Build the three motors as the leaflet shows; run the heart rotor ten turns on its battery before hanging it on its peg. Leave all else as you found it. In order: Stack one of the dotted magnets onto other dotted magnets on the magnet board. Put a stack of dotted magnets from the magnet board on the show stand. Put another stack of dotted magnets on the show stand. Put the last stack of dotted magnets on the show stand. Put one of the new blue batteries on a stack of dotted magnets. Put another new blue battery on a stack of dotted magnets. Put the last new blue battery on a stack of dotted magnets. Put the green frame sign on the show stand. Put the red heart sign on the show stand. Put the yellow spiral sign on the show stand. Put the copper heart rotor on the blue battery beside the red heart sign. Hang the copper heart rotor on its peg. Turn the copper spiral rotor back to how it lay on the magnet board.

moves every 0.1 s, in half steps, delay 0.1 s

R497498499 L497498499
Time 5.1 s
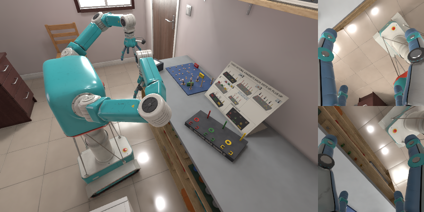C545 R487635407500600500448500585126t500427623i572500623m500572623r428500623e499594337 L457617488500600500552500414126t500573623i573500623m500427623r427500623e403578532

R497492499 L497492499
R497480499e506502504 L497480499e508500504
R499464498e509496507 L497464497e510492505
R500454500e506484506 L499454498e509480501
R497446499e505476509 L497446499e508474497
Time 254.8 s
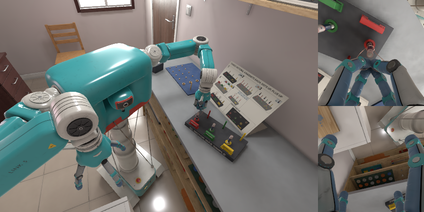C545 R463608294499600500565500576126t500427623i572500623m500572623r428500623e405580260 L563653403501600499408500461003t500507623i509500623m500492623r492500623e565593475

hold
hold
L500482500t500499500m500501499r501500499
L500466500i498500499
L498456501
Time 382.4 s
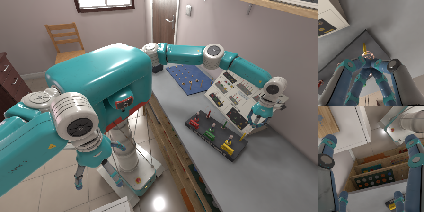C545 R463608294499600500565500576126t500427623i572500623m500572623r428500623e405580260 L622644364501599486573490432005t500509623i509500623m500491623r491500623e568584419

hold
hold
hold
hold
hold
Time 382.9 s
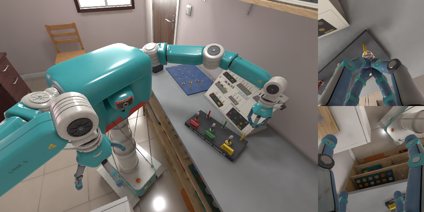C545 R463608294499600500565500576126t500427623i572500623m500572623r428500623e405580260 L622644364501599486573490432005t500509623i509500623m500491623r491500623e568584419

hold
hold
hold
hold
hold
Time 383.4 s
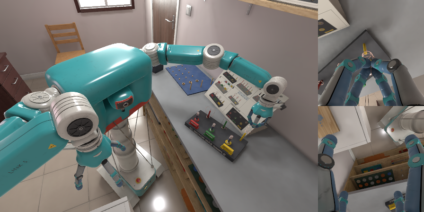C545 R463608294499600500565500576126t500427623i572500623m500572623r428500623e405580260 L622644364501599486573490432005t500509623i509500623m500491623r491500623e568584419

hold
hold
hold
hold
hold
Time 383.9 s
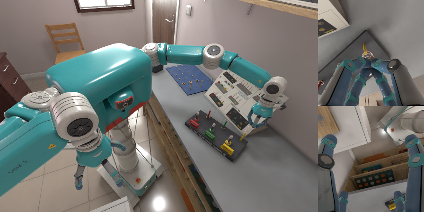C545 R463608294499600500565500576126t500427623i572500623m500572623r428500623e405580260 L622644364501599486573490432005t500509623i509500623m500491623r491500623e568584419

hold
hold
hold
hold
hold
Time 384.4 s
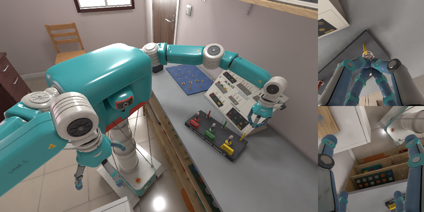C545 R463608294499600500565500576126t500427623i572500623m500572623r428500623e405580260 L622644364501599486573490432005t500509623i509500623m500491623r491500623e568584419

hold
hold
hold
hold
hold
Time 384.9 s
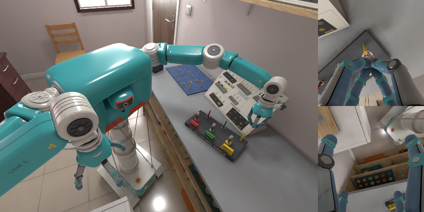C545 R463608294499600500565500576126t500427623i572500623m500572623r428500623e405580260 L622644364501599486573490432005t500509623i509500623m500491623r491500623e568584419

L499498503
L497502503
L495504504
L495506504
L497504503
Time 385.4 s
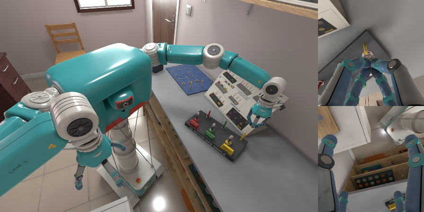C545 R463608294499600500565500576126t500427623i572500623m500572623r428500623e405580260 L621645364501599486573490432005t500509623i509500623m500491623r491500623e568584420

L496504501
L496506501
L496514501
L496522501
L494530500
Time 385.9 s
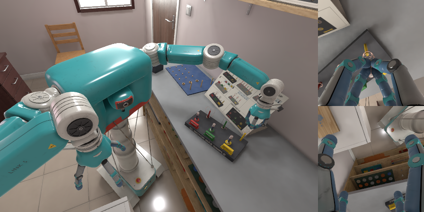C545 R463608294499600500565500576126t500427623i572500623m500572623r428500623e405580260 L621648365501599486573490432005t500509623i509500623m500491623r491500623e568585421

L490538501
L488542502
L492534501
L494524500
L496514501
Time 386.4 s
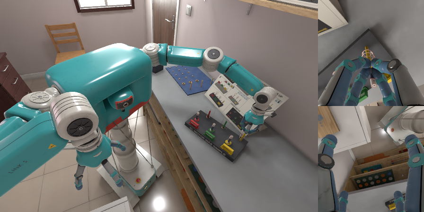C545 R463608294499600500565500576126t500427623i572500623m500572623r428500623e405580260 L619658364501599486573490432005t500509623i509500623m500491623r491500623e569589422

L499510503
hold
L498498501
hold
hold
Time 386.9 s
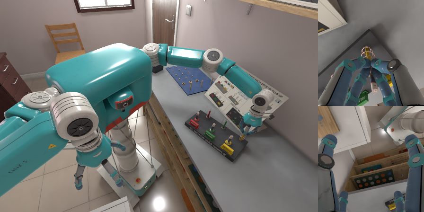C545 R463608294499600500565500576126t500427623i572500623m500572623r428500623e405580260 L619661364501599486573490432005t500509623i509500623m500491623r491500623e569591422

Li500500501m500501500
hold
Lt500503500i503500500m500497500r497500500
Li503500499m500496500
Lt500503500i504500499
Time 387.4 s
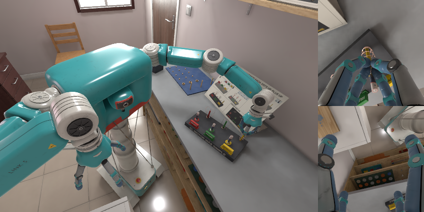C545 R463608294499600500565500576126t500427623i572500623m500572623r428500623e405580260 L619661364501599486573490432005t500509623i510500624m500491623r491500623e569590422

Li502500500m500498500
hold
hold
Li499500500
L498488501
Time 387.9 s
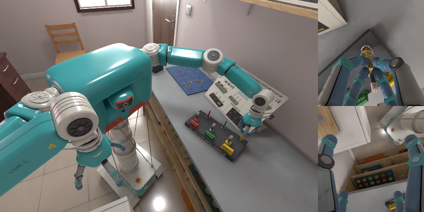C545 R463608294499600500565500576126t500427623i572500623m500572623r428500623e405580260 L619661364501599486573490432011t500512623i513500623m500488623r488500623e569590422

L498474501e500482500
L497462503e500474506
L491458505e502470512
L479458514503500501500t500509500i509500500m500491500r491500500
L461460527506500500500t500515500i515500500m500486500r485500500
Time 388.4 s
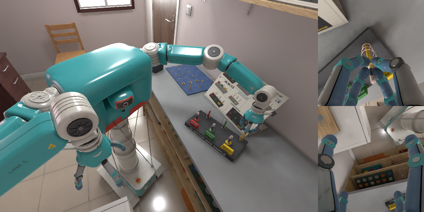C545 R463608294499600500565500576126t500427623i572500623m500572623r428500623e405580260 L618654365501599486573490432011t500512623i512500623m500488623r488500623e569585423

L444458535511500500500
L437458539511500500500
L439458538511500500500
L441458538511500500500
L449464531509500501500
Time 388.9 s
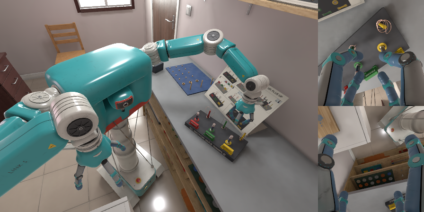C545 R463608294499600500565500576126t500427623i572500623m500572623r428500623e405580260 L604644374501600495573496431039t500527623i526500623m500474623r474500623e569571437

L464474523507500502500
L477484514
hold
hold
hold
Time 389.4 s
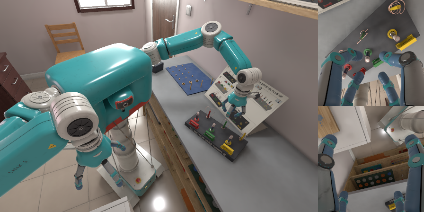C545 R463608294499600500565500576126t500427623i572500623m500572623r428500623e405580260 L595638379500600499573499431040t500527623i527500623m500474623r473500623e567566443

hold
hold
hold
hold
hold
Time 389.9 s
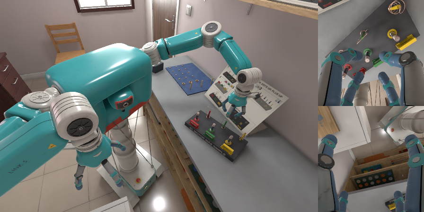C545 R463608294499600500565500576126t500427623i572500623m500572623r428500623e405580260 L595638379500600500573500431040t500527623i527500623m500474623r473500623e567566443

hold
hold
hold
hold
hold
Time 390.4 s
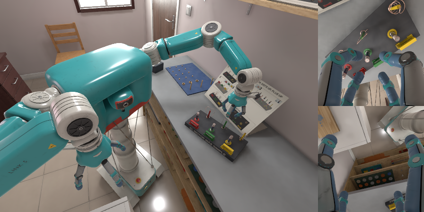C545 R463608294499600500565500576126t500427623i572500623m500572623r428500623e405580260 L595638379500600500573500431040t500527623i527500623m500474623r473500623e567566443

done
